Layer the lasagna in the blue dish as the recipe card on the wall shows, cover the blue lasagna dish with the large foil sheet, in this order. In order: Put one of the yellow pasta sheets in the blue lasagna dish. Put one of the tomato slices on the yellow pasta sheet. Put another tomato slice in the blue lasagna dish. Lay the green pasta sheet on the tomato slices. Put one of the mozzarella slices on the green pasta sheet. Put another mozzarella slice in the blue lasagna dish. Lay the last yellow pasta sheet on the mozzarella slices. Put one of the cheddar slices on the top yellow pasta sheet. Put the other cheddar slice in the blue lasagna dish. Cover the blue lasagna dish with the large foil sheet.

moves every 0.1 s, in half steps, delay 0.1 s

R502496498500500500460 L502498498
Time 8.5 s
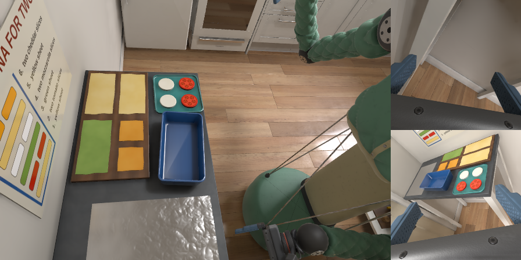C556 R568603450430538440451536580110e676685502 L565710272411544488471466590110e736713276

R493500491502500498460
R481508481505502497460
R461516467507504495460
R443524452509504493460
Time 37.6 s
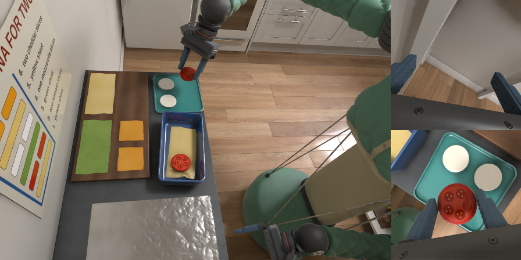C556 R513647397474591469422500563056e598610520 L565709272411544488471466590110e736713276

R497498390500506500500e420528429
R497496390500506502500
R499496389500506502500
R499496391500506500500
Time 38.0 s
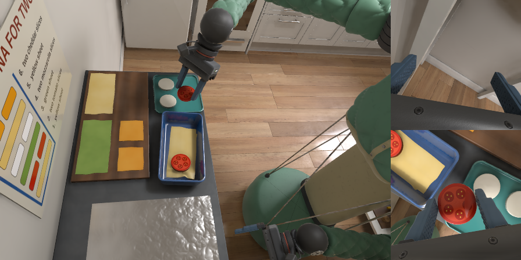C556 R511647374473591470425500567056e581615505 L564710272411545488471466590110e736713276

R497496392500506500500
R498496398500504500500
R498496421500504500500
R500498447e470504457
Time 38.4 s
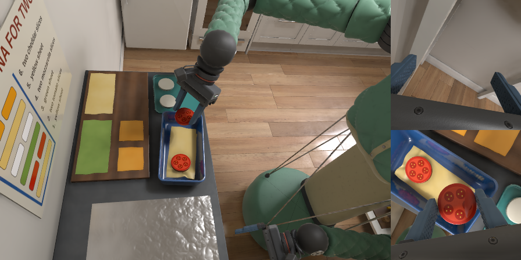C556 R511647352472592471428500569056e566620486 L564710272411545488471466590110e736713276

R502496474
hold
hold
hold
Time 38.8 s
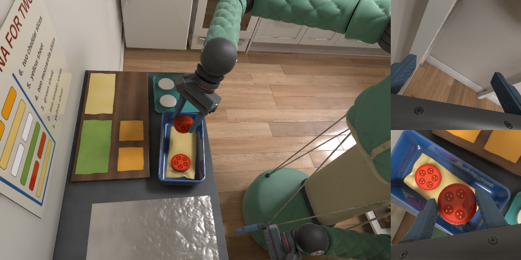C556 R510647347472592471429500570056e562620481 L565709272411544488471466590110e736713276

R502514498
R500532498
R500552498500500502500
R500566500
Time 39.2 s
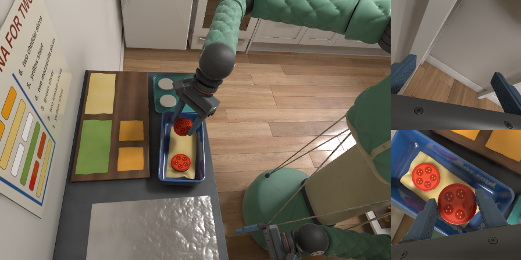C556 R510652347472591471428500570056e563621481 L565710272411545488471466590110e736713276

R502566500
R500552500
R500538498
R503528496498500500513
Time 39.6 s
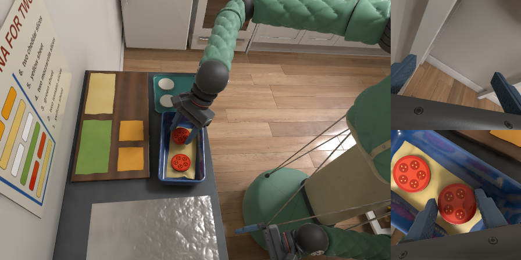C556 R509665347471591471429500570056e565628481 L565709272411544488471466590110e736713276

R504514499
hold
hold
hold
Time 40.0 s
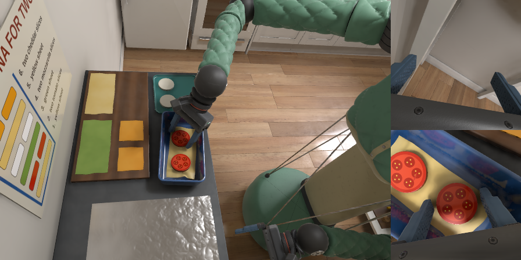C556 R510668347471591470429501570069e566630482 L565709272411544488471466590110e736713276

hold
R502480498
R502462498
R502436498
R499418496502502500462e481464493
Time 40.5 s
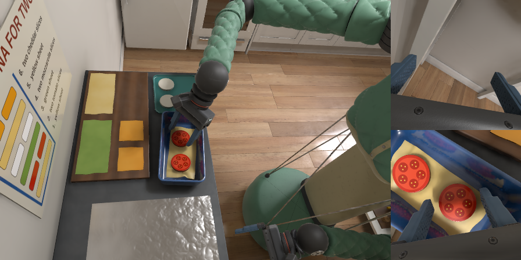C556 R510663347471591470429501570069e566629482 L565710272411544488471466590110e736713276

R478418486502508502500e471462477
R455430475500514502500
R433460465500520502500
R415484458500526502500
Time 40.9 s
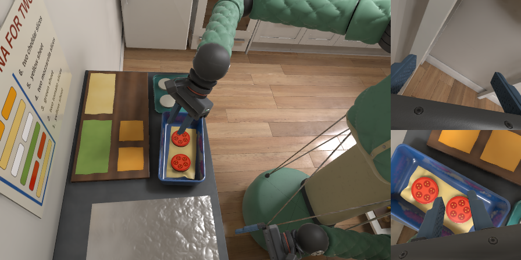C556 R503648344468591472434500575030e560621477 L565710272411544488471466590110e736713276

R408498455499530504500
R408500455499532504500
R412500456499530504500
R412500456499530504500
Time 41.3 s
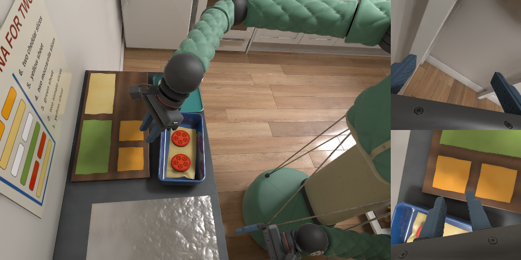C556 R483648335462590480452499588031e552621462 L564710272411545488471466590110e736713276

R408500455499530504500
R412502456499528504500
R413502458499528506500
R421500463499526506500
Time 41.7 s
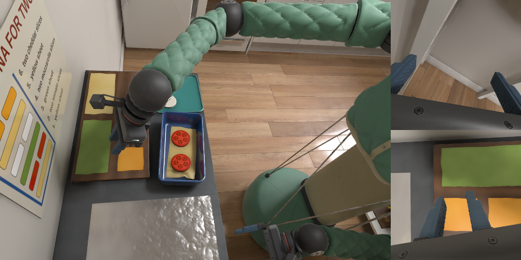C556 R463648325457589488472499596031e545620444 L565710272411545488471466590110e736713276

R442498473499520504500
R460498482500514502500
R481498493500508502500
R496498499
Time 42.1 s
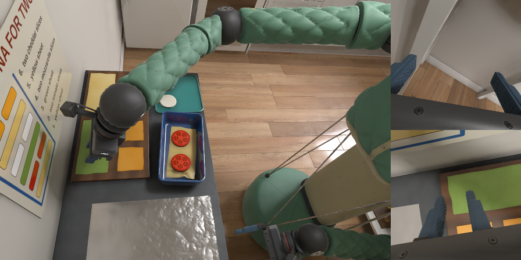C556 R451649319454589494485499599031e542618430 L565710272411545488471466590110e737713276

hold
hold
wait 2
R502496502
R501498504
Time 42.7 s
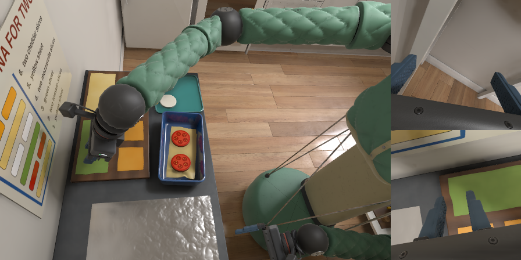C556 R451649319454588494485499599031e542618429 L565710272411544488471466590110e737713276

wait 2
R502496500
hold
R500504500
R496520501
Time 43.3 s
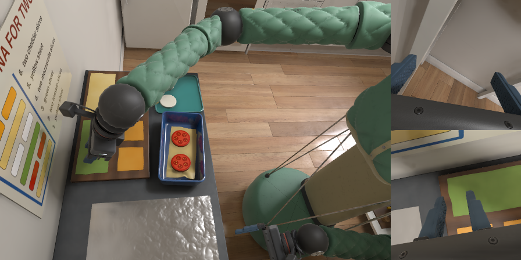C556 R451649319454588494485499599031e542618429 L565710272411544488471466590110e737713276

R493538505498502500500
R489554506498504502500
R489556506500504502500
R493546503
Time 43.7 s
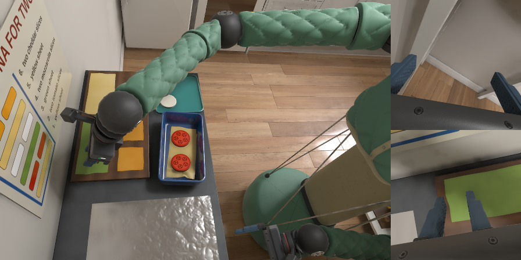C556 R449657320453588494487500599031e543622429 L565710272411545488471466590110e737713276

R498534502500502500500
R500530500
R500522500
hold
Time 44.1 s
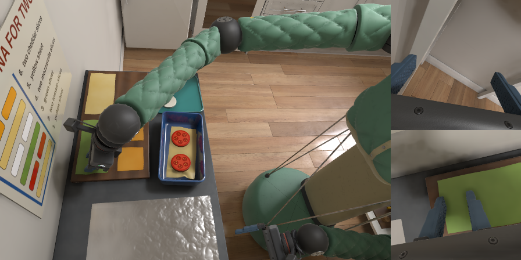C556 R448666320453588495488500599031e544626428 L565710272411544488471466590110e737713276

R502500502
R502500502500500500497
hold
hold
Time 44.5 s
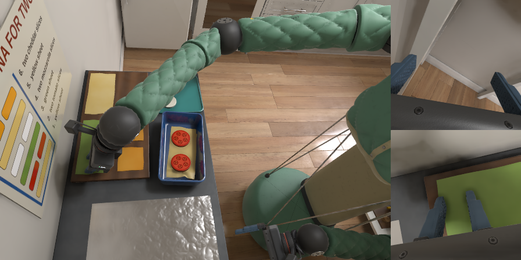C556 R447667320453588494488500599028e544627428 L565710272411544488471466590110e737713276

R502500502500500500497
hold
R502500502500500500497
hold
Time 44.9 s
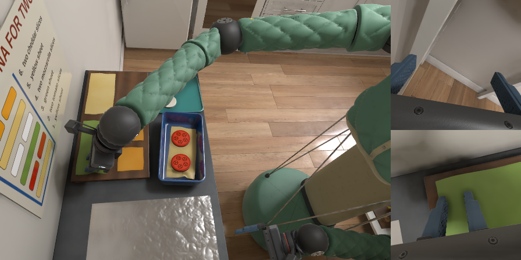C556 R447667320453588494488500599023e544627428 L565710272411544488471466590110e737713276

R502500500500500500497
hold
R502500502500500500497
hold
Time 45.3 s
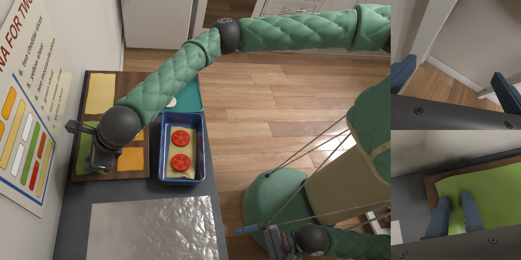C556 R447667320453588494488500599017e544627428 L565710272411544488471466590110e737713276

R502500502500500500497
hold
R502500500500500500497
hold
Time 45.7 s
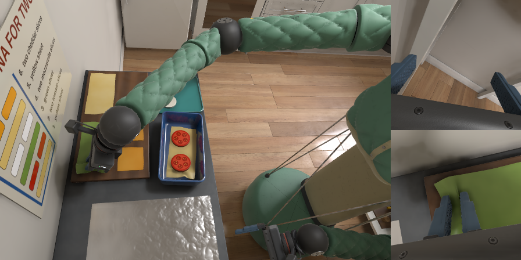C556 R447667320453588494488500599012e544627428 L565710272411544488471466590110e737713276

R502500500500500500497
hold
R502500502500500498497
hold
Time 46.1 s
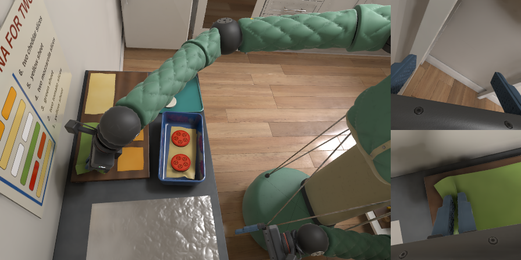C556 R447667320453588494488500599003e544627428 L565710272411544488471466590110e737713276

R502500502500500500500
hold
hold
R501482504
R501460506
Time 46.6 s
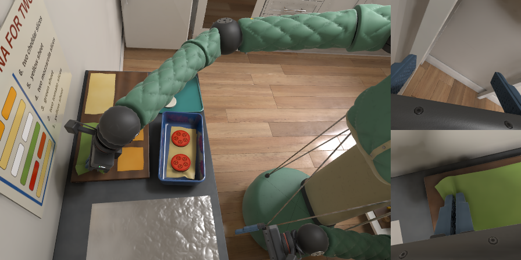C556 R447667320453588494488500599003e544627428 L565710272411544488471466590110e737713276

R500426510
R502402512
R502392514
R502386514
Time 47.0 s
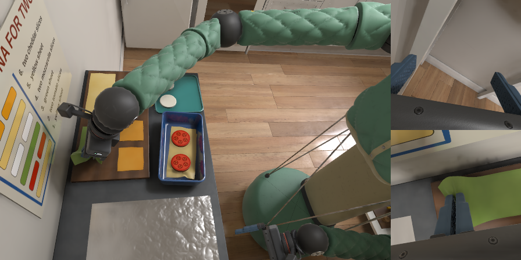C556 R447651322453588494488500599003e543620430 L565710272411544488471466590110e737713276

R503386517
R509390522
R531406533500502500500
R556424543
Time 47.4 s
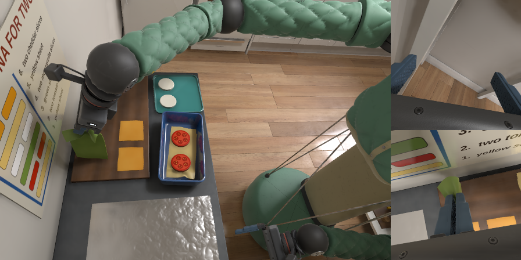C556 R448628327453588494488500599003e541609432 L565710272411544488471466590110e737713276

R577452553500504500500
R590476559500506500500
R596494560500506498500
R598498560500504498500
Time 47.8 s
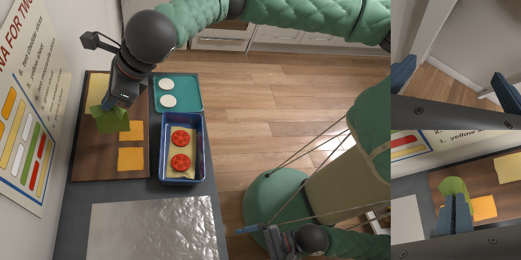C556 R465619338452588496491500600003e543607446 L565709272411544488471466590110e737713276

R598498558500504498500e529508573
R598498558500506498500
R598498558500506498500
R598498558500504498500
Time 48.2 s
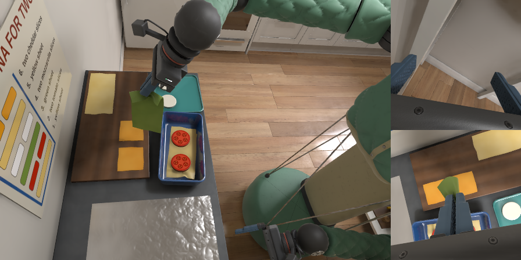C556 R486619351453588497495500600003e550608463 L565709272411544488471466590110e737712276

R593498553502504498500
R589500551502506498500
R571498540
R549498526
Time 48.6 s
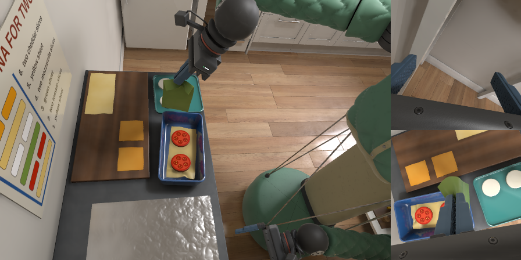C556 R505618363453588499498500600003e557610477 L565709272411544488471466590110e737712276

R526498512
hold
hold
hold
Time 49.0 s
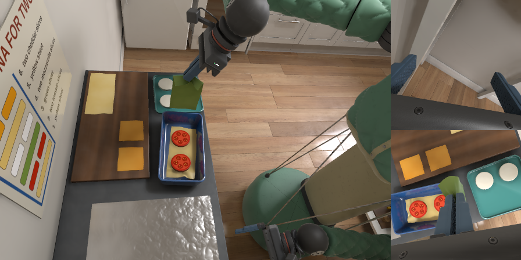C556 R509618365453588500498500600003e560610481 L565710272411545488471466590110e736713276

hold
R505498497
hold
hold
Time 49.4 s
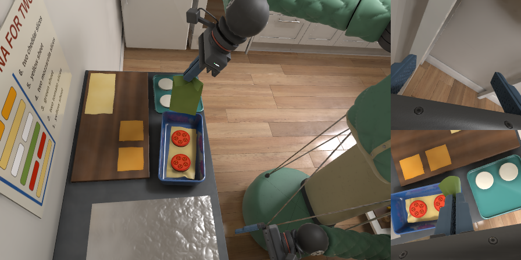C556 R509619365453588500499500600003e560610481 L565709272411544488471466590110e736713276

R503496496
hold
hold
R503514496
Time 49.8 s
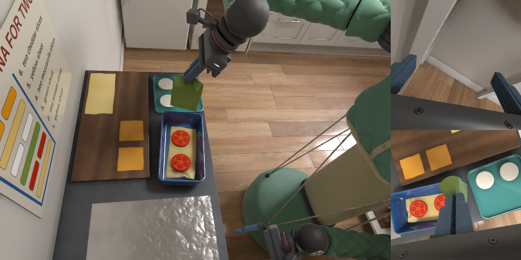C556 R509619365453588500499500600003e560610481 L565710272411545488471466590110e736713276

R501536492
R501558482498500502500
R501568468
R504566452
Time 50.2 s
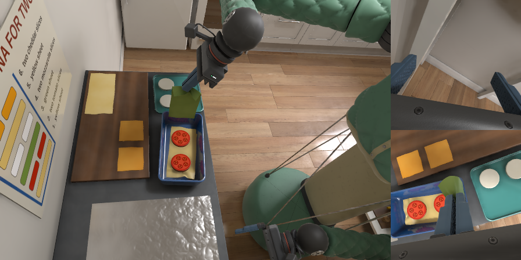C556 R509628362453588499499500600003e560614481 L565709272411544488471466590110e736713276

R503560440
R505554430e475528439
R506548426
R504544426
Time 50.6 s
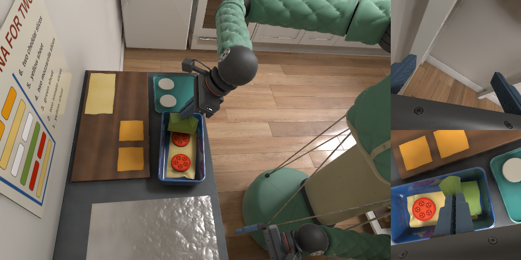C556 R509642349453588499499500600003e557621471 L565710272411545488471466590110e736713276

R503546428
R504546434
R505542444498500500500
R504542450494500501500
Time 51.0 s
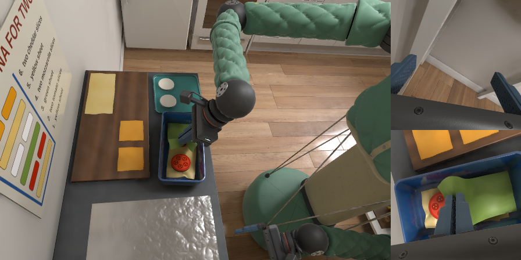C556 R509652334453588499499500600003e553628458 L565710272411545488471466590110e736713276

R503540456494500501500
R502540460494500501500
R503536468
R502530484496500499500
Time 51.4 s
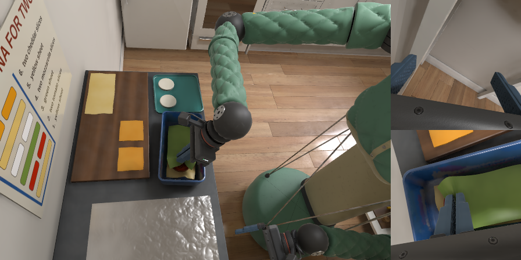C556 R510662325453588495499505600003e552634451 L565710272411545488471466590110e736713276

R503522496498500500510
R502512500
R503504494500500500520
R502500490
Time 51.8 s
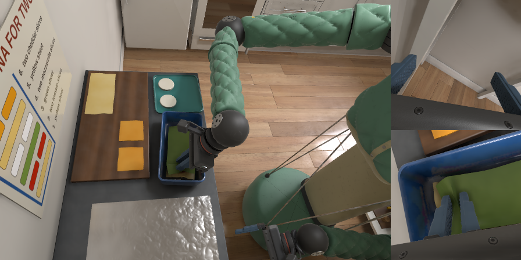C556 R510666323453588495499506600022e553637449 L565710272411544488471466590110e736713276

R502498488500500500510
R502496488
R502496490
hold
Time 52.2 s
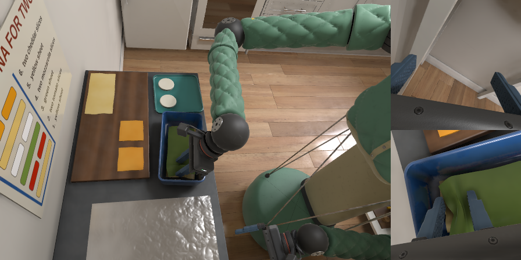C556 R510666321453588495499505600033e552637447 L565710272411544488471466590110e736713276

R503498496
hold
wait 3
R502496502
hold
